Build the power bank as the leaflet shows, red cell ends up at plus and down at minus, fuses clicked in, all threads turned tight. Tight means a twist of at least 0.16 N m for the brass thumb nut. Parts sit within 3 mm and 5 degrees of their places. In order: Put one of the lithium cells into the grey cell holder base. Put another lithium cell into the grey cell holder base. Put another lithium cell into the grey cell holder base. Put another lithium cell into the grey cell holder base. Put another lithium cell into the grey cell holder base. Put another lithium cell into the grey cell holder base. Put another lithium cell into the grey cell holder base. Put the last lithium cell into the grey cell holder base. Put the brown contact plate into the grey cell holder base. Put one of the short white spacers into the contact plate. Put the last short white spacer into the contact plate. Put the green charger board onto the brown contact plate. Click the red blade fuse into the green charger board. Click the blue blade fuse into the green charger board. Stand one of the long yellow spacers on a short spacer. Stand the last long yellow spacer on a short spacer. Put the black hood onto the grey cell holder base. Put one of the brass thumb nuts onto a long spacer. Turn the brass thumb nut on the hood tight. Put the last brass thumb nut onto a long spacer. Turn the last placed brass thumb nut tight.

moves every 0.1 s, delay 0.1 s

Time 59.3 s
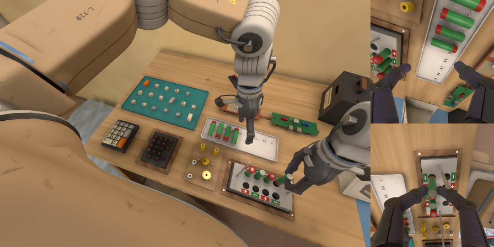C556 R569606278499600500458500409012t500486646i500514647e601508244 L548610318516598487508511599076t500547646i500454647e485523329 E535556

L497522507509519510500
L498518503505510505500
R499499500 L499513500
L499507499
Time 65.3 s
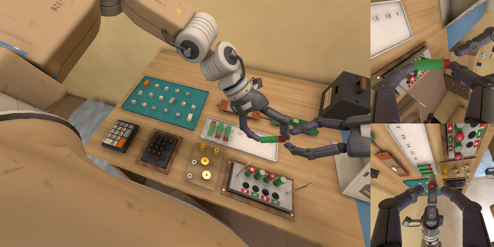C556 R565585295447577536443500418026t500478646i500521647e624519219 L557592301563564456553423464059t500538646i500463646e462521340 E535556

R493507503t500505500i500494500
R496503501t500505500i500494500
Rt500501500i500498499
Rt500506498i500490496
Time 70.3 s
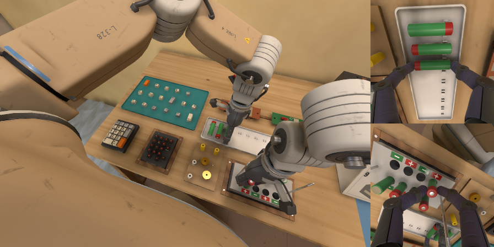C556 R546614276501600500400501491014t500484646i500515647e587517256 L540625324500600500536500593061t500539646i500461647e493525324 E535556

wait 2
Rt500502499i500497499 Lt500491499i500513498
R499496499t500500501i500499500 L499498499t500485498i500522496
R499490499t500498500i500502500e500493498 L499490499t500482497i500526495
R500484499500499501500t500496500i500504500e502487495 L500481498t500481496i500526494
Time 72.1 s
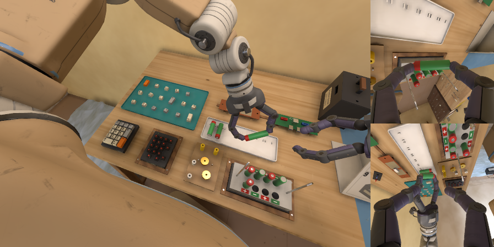C556 R569579292448578536442499419043t500470646i500529647e625516215 L552598307549581467585448498059t500538646i500462646e468515337 E535556

R499499500500500500500 L508486487509523475500
R499499499 L505490491506515483500
L502495495503507491500
hold
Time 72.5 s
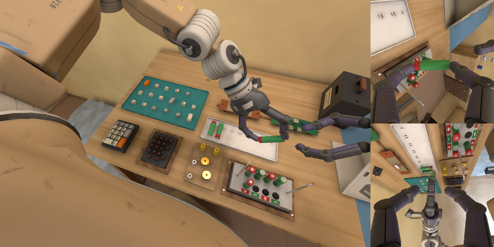C556 R569579292447576537443500418043t500470646i500529647e626517214 L557592301562566457555424465059t500538646i500462646e463519339 E535556

hold
hold
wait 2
R498499499
R497499499 L498499499
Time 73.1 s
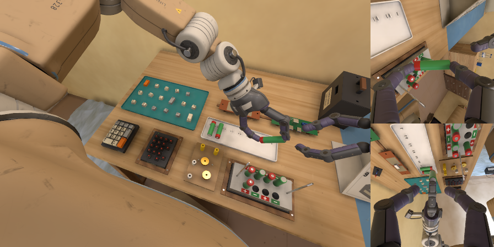C556 R569579292447577537443500418043t500470646i500529647e625517214 L557592301563564456553423463059t500538646i500462646e463520340 E535556

hold
hold
hold
R498502500t500506500i500495500
R496506502
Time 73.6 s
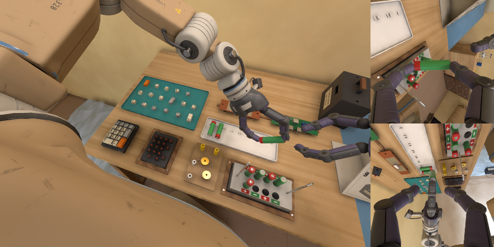C556 R569579292447577537443500418043t500470646i500529647e625517214 L557592301563564456553423463059t500538646i500462646e462520340 E535556

R492510504t500506500i500495500e497503510
R490513505t500506500i500495500
R488515505t500506500i500495500
R489514506t500506500i500495500
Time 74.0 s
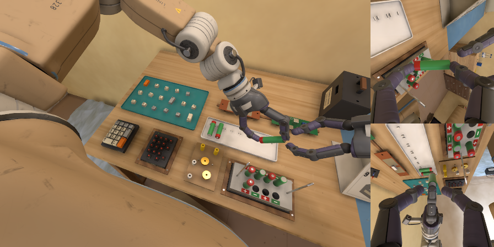C556 R566584294447577537443500418028t500479646i500523647e625518217 L557592301563564456553423463059t500538646i500462646e462520340 E535556

R491511505t500506500i500495500
R493507503t500506500i500495500
R496503501500500500500t500503500i500495500
Rt500500499i500494500
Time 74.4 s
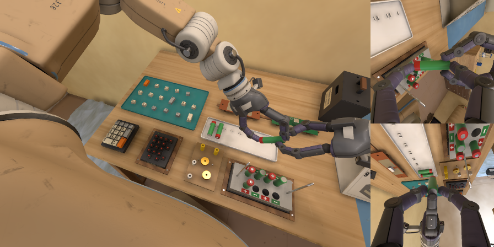C556 R562588296447577537443500418016t500485647i500517647e624521221 L557592301563564456553423463059t500537646i500462646e462520340 E535556

Rt500505498i500494498
Rt500512495i500487494
Rt500518493i500479490
Rt500518492i500477489
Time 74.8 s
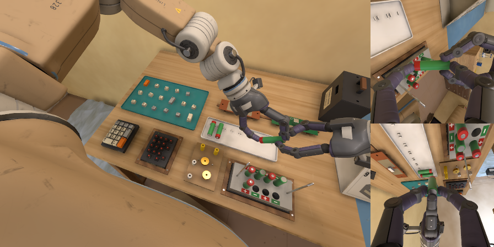C556 R562589296447577537443500418013t500486646i500515646e623521222 L557592301563564456553423463059t500537646i500462646e462520340 E535556

Lt500486498i500520497
Lt500495499i500507499
L498498501t500501500i500499500
L494494503t500503500i500497500
R499499498500499499500 L490490506t500505500i500496500
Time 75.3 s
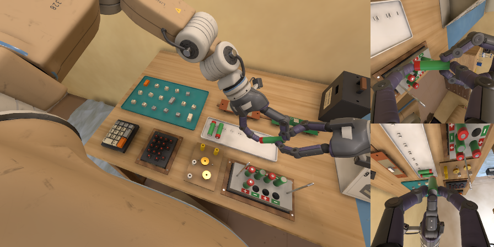C556 R562589297447577537443500418012t500486646i500515646e623521222 L557592301563564456553423463061t500539646i500461646e462520340 E535556

R497499495501496495500 L490489506t500508500i500493500
R494500491502491490500 L491492505499499502500t500506500i500495500
R490502484502482481500 L492499506497494508500
R487503478501473474500 L491506508494488514500e506491496
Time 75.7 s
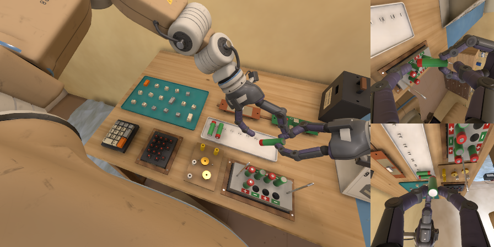C556 R561589295450580534448505414012t500486646i500515646e622519223 L553589303563564456554424464074t500546646i500455647e458518340 E535556

R485503473499467470500 L488512511492480522500e509489495
R485505471497464470500 L486515514490473528500e515490493
R485509472495463472500 L485518516490468531500
R485514473492464475500 L485519518492465531500
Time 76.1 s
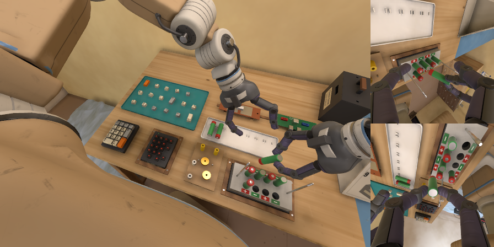C556 R557592284474595517495516401012t500486646i500515646e609505234 L549594308553577464580441490076t500547646i500454646e461514338 E535556

R488522479492471482500e455493531 L485518517495463529500
R492528484494480488500 L485518517497461528500
R496524491497490494500 L485519516499460526500
R499516496499496498500 L485519516502459525500
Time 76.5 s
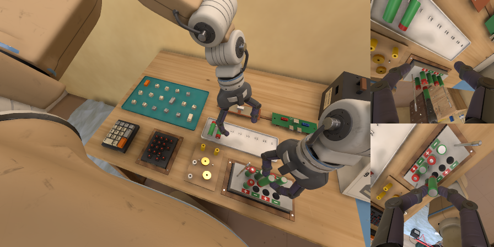C556 R553601275498600501539502408012t500486646i500515646e591501246 L542603317532592478589479541076t500547646i500454646e469512335 E535556

R500507498 L486519516505460522500
L487520514506462519500
L489523511506469514500
L492525508506478510500
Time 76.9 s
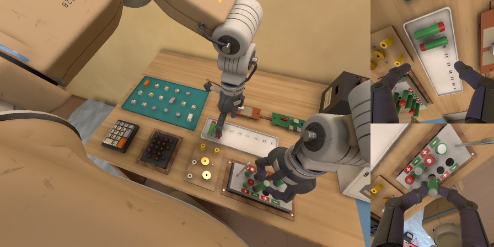C556 R553606274500600500543500410012t500486646i500515646e589504249 L535612324509599494554500584076t500547646i500454646e480515331 E535556

L495521504504489505500e515515494
L498515500e509509496
L499507499
hold
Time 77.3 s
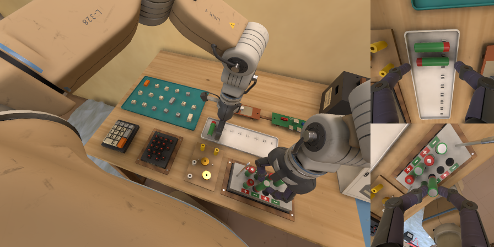C556 R552606274500600500543500410012t500486646i500515646e589504249 L533621327500600500536500593076t500547646i500454646e486520328 E535556

L499499499500500500500
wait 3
R500499499 L500498499
hold
L500498499
R500499499
hold
hold
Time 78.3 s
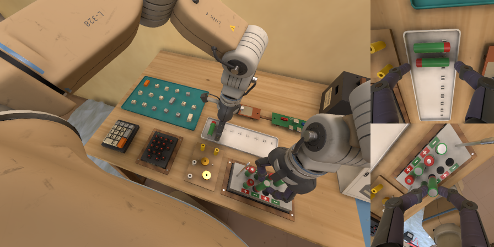C556 R553606274500600500543500410012t500486646i500515646e590504249 L533622327500600500536500593076t500547646i500454646e487521328 E535556

R499501499t500513495i500481492 L500503499t500495500i500505500
R499504500500500499500t500511496i500485493 L500507499
R499507500t500509497i500487495 L500507499t500495500i500505500
R499509499501500499500t500508497i500489495 L500505499t500495500i500505500
R499511499t500507497i500490496 Lt500495500i500505500
